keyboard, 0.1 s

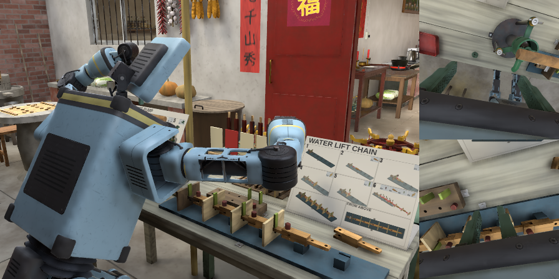R 241 514 1159, -1 100 0, 77 0 -64, 29. L -341 281 1561, 0 100 0, 77 0 -64, 110. Base. Camera 648, -1 29 96, 100 2 0

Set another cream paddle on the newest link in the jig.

R> d2 w23
